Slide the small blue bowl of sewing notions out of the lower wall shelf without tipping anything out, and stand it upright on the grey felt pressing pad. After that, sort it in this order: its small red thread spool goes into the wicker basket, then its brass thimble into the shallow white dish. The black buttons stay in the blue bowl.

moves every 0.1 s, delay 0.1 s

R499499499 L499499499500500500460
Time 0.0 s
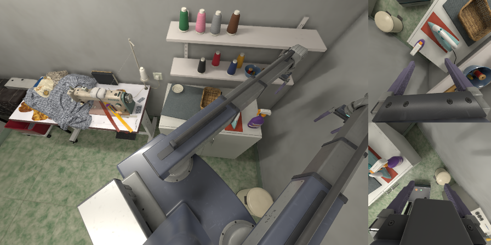C562 R687670340500600500565500424080e668607324 L632670405500600500435500576080e613607389

L499499500500498499460
L499499502501495498460
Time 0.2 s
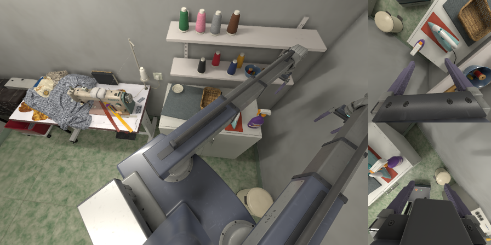C562 R687670340500600500565500424080e668607324 L632670405500600500435500576080e613607389

L498498505501490496460
L497498508502486494460
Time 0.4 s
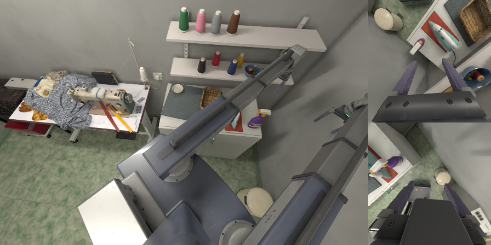C562 R687670340500600500565500424080e668607324 L632670406502600501432501573062e612607389

L496498510502483493500
L496497510502481493500
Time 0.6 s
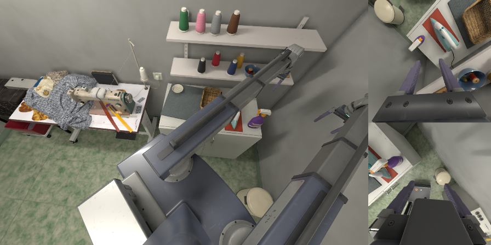C562 R687670340500600500565500424080e668607324 L631670407506600502425503566044e610607389

L496497511502481492500
L496496510503481492500
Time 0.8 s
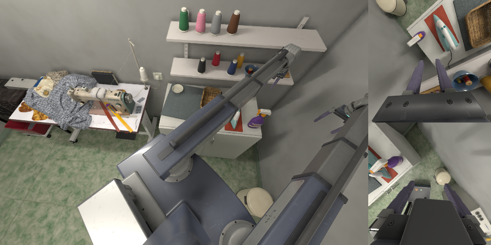C562 R687670340500600500565500424080e668607324 L631669410510599505417506555027e607607390

L496496510503481492500
L496495510503481492500
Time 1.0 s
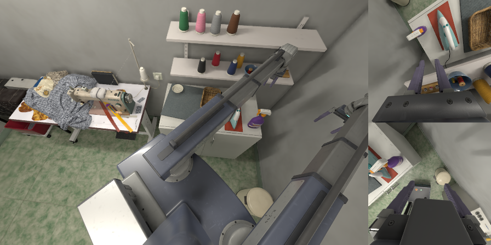C562 R687670340500600500565500424080e668607324 L630669412515599508411510544027e603607390

L496495511502481492500
L496495511502482493500
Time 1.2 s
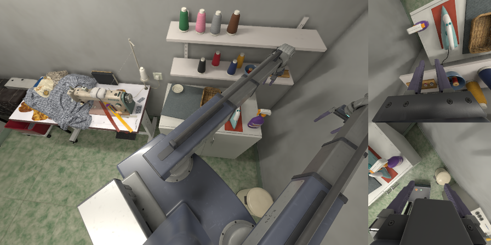C562 R687670340500600500565500424080e668607324 L629668414519597512406514532027e600607389

L497494511502481493500
L497494510503481492500
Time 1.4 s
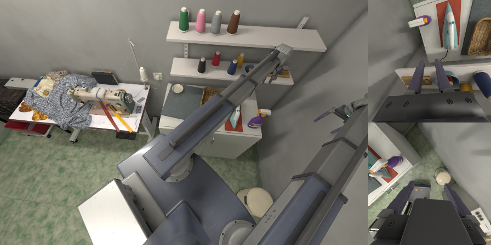C562 R687670340500600500565500424080e668607324 L629667416522596516404518520027e598607389

L496493510503481492500
L496493510503482493500
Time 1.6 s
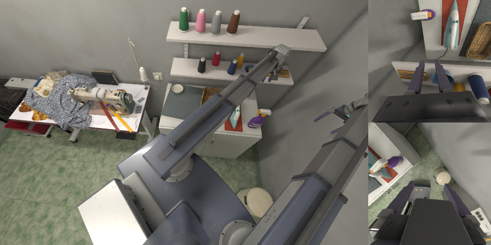C562 R687670340500600500565500424080e668607324 L628667418524595520403522510027e596607388

L496493510503482493500
L497493510502481492500
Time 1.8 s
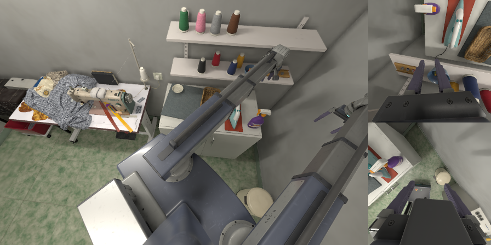C562 R687670340500600500565500424080e668607324 L628665421526593526404528495027e594607387

L496492511502480492500
L496492511503481492500
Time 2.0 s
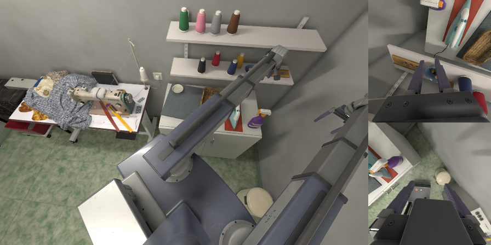C562 R687670340500600500565500424080e668607324 L627664422527592530406532486027e592607386

L496492510503481493500
L497492510502481493500
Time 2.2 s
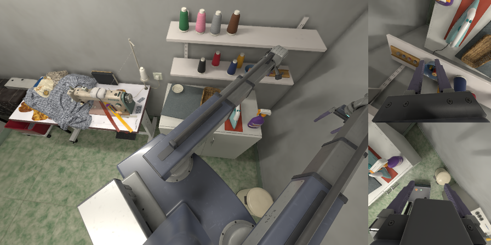C562 R687670340500600500565500424080e668607324 L626663425528589536412539472027e591607385

L497492510502481492500
L497492510503481492500
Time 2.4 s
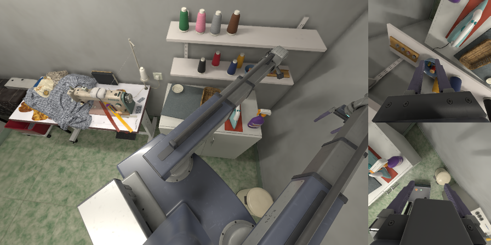C562 R687670340500600500565500424080e668607324 L626662428527587541419543461027e591607384

L496492510503481492500
L497492510503482493500
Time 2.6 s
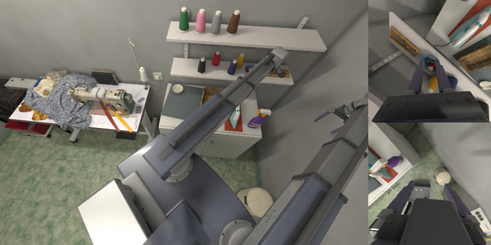C562 R687670340500600500565500424080e668607324 L625661429526585545425547453027e591607383

L497492510502482493500
L497492510502481492500
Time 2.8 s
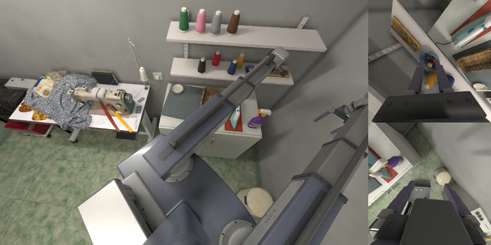C562 R687670340500600500565500424080e668607324 L625659432524583551436553444027e591607383

L496492511503481492500
L496492510503481493500
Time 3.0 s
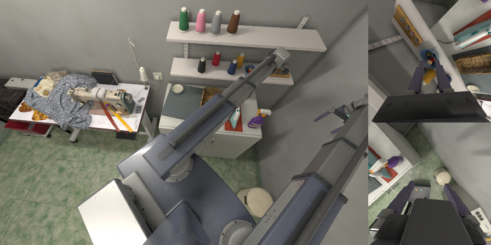C562 R687670340500600500565500424080e668607324 L624658434521581555448557437027e592607382

L496493510503481493500
L496493510502481492500
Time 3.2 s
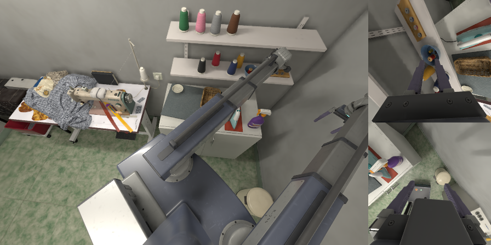C562 R687670340500600500565500424080e668607324 L623656436518579559459560432027e594607382

L496493511502481492500
L496493510503482492500
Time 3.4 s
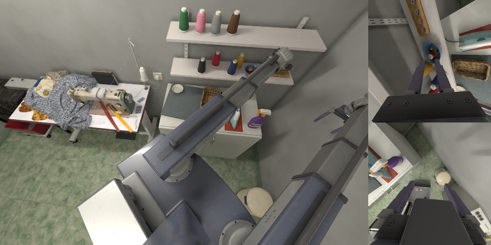C562 R687670340500600500565500424080e668607324 L623655439514577562472563428027e595607382

L497494508502485494500
L498495505502489496500
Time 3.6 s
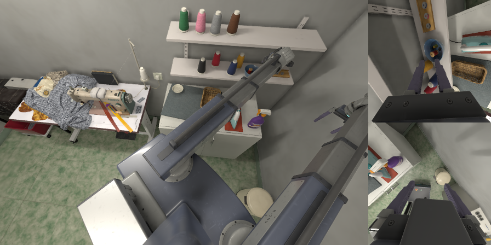C562 R687670340500600500565500424080e668607324 L622654441510575565484566426027e597607383

L499497503501493498500
L499498501
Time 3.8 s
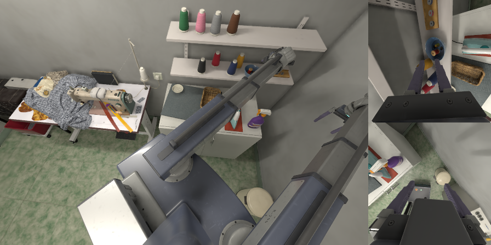C562 R687670340500600500565500424080e668607324 L622654442507574566491567426027e598607383

L499498500500498499500
hold
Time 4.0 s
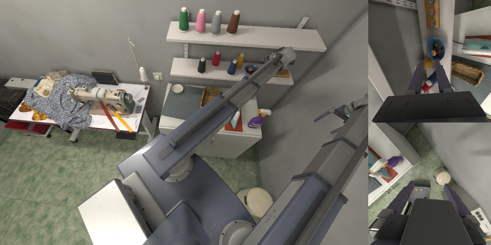C562 R687670340500600500565500424080e668607324 L622654442506574566492567426027e599607383

hold
hold
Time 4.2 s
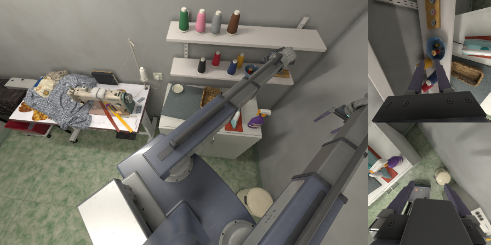C562 R687670340500600500565500424080e668607324 L622654442506574567493567426027e599607383

L499499500
hold
R499504500e500505500 L499504500e499505500
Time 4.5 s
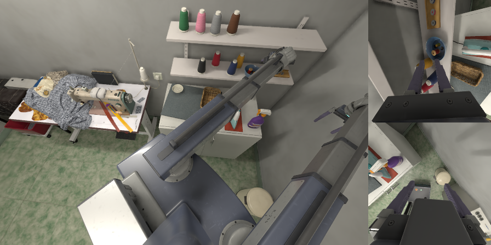C562 R687670340500600500565500424080e668607324 L622654442506574567493567426027e599607383

R499512500e500513500 L499511499e500513500
R500521499e500520500 L499520499e500520501
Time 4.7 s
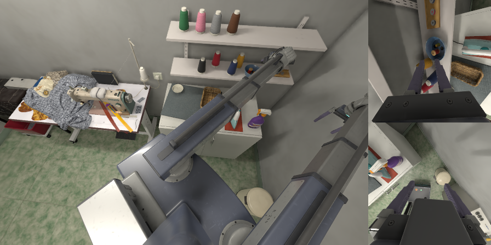C562 R687670340500600500565500424080e668607324 L622654442506574567493567426027e599607384

R500527499e500524500 L499527499e500524502
R500530499e500525500 L500529499e501525504
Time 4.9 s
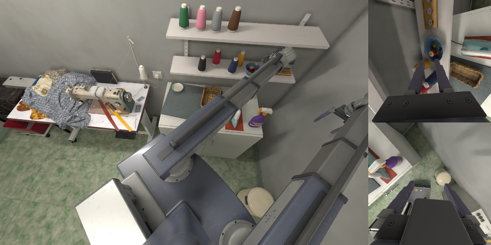C562 R687670340500600500565500424080e668606324 L622654442506574566493567426027e599606384

R499529500e500524500 L500528499e501524503
R499530500e500524500 L499527499e500524502
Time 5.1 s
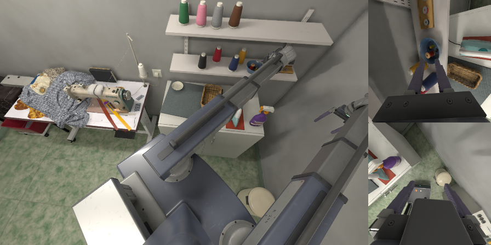C562 R687670340500600500565500424080e668606324 L622654442506575565493566425027e599606384

R499529499e500524500 L499526499e500524501
R499524499e500524500 L499521500e499524498
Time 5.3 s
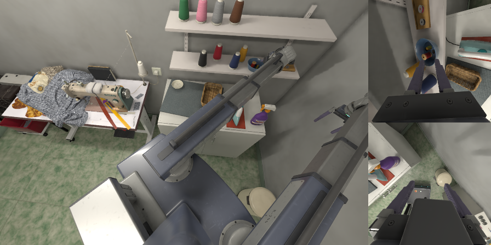C562 R687670340500600500565500424080e668606324 L622654442506576565493565425027e599606384

R499517499e500518500 L500513499e500518497
hold
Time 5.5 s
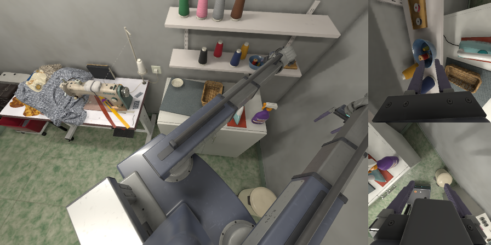C562 R687670340500600500565500424080e668606324 L622654442506575566493567426027e599606384

hold
hold
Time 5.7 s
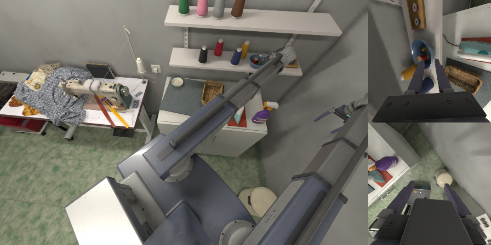C562 R687670340500600500565500424080e668607324 L622654442506574567493567426027e599607383

L498501502498503501500
L497506505495505501500
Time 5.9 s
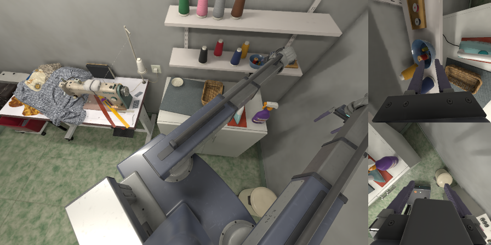C562 R687670340500600500565500424080e668607324 L622654442506574567493567426027e599607383

L495510508492508501500
L495514510489509502500
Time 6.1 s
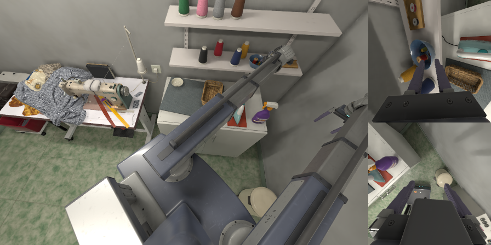C562 R687670340500600500565500424080e668607324 L621655443509577563489564424027e598607386

L495516509487508503500
L498516508485506503500
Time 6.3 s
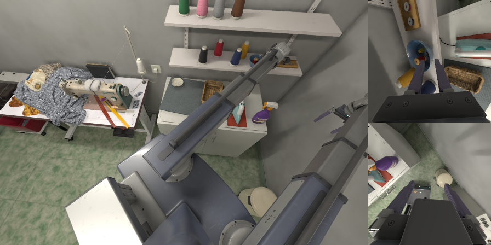C562 R687670340500600500565500424080e668607324 L620658445511582556483557420027e596607391

L499516506484503503500
L500514504484501504500
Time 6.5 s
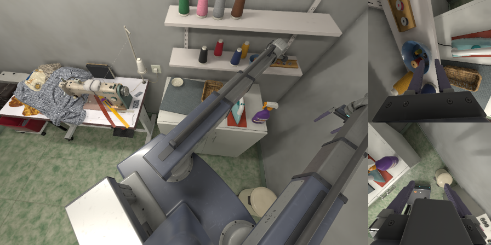C562 R687670340500600500565500424080e668607324 L620662447511588547479548415027e596607397

L500510502487500503500
L500505501492500502473
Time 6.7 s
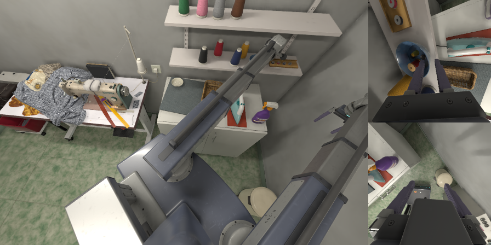C562 R687670340500600500565500424080e668607324 L620664448509591539478540411027e597607404

L499502500496500501500
L499500500498500501500
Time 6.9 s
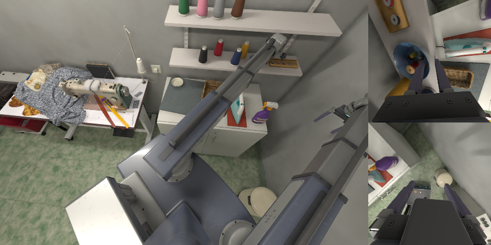C562 R687670340500600500565500424080e668607324 L620666448508594533477534409027e599607408

hold
hold
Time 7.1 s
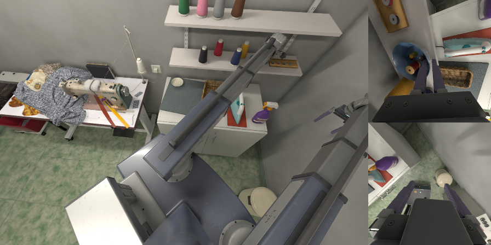C562 R687670340500600500565500424080e668607324 L620666448507595532477533408007e599607409

hold
hold
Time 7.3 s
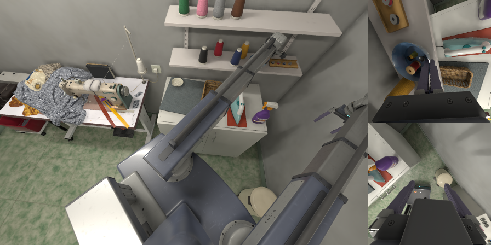C562 R687670340500600500565500424080e668607324 L620666448507595532477532408002e599607410

hold
L499499497
L499499494
L498499487499499500500
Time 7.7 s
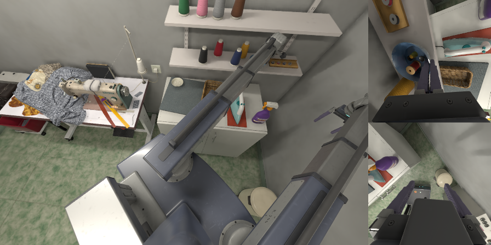C562 R687670340500600500565500424080e668607324 L620666448507595532477533408002e599607409

L498499480
L497499471
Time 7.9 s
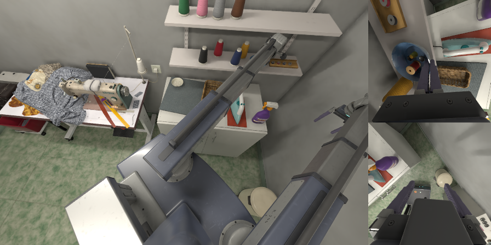C562 R687670340500600500565500424080e668607324 L620666446507595531478532408002e599607408

L496499464
L493499459
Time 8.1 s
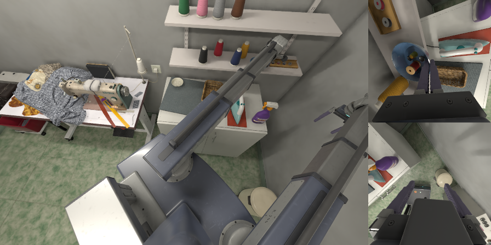C562 R687670340500600500565500424080e668607324 L620666440507595531478532408002e598607403

L489498458500499499500
L481498464500497499500
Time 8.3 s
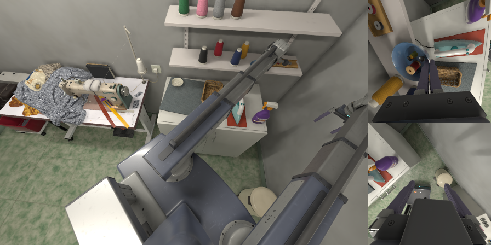C562 R687670340500600500565500424080e668607324 L618666432507595531478532408002e597607396

L472498472500496500500
L461498483500494500500
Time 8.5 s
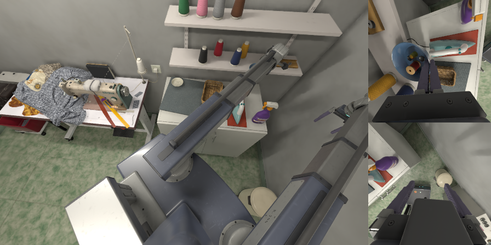C562 R687670340500600500565500424080e668607324 L614666425507595531480532407002e593607389

L452498491500492500500
L445498496500491500500
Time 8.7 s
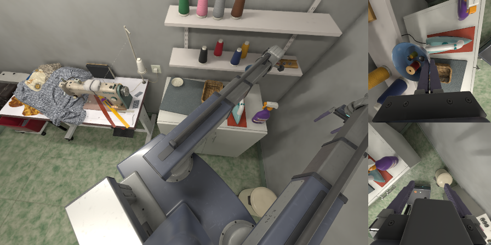C562 R687670340500600500565500424080e668607324 L606666422505595532484532407002e587607384

L443498498500491500500
L441498498501490500500
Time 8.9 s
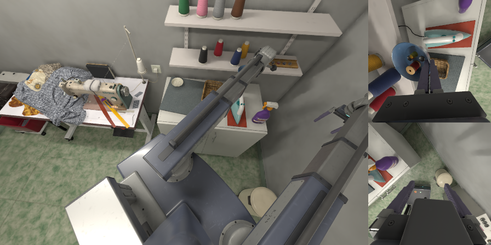C562 R687670340500600500565500424080e668607324 L595666421503595532490532406002e579607383

L441498499501490500500
L441498499501490501500
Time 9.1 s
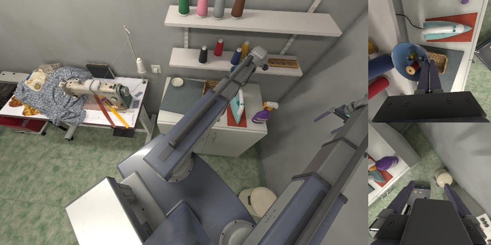C562 R687670340500600500565500424080e668607324 L583666421501595532497532405002e569607381

L443498499500490501500
L443498498500490500500
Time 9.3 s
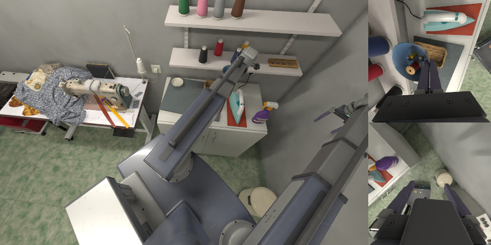C562 R687670340500600500565500424080e668607324 L572666421499595532503532405002e560607380

L442498498500490500500
L442498499501490500500
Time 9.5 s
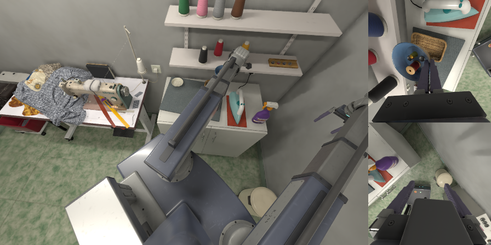C562 R687670340500600500565500424080e668607324 L560666421497595532510532406002e551607379

L443498499501491501500
L444498499500491501500
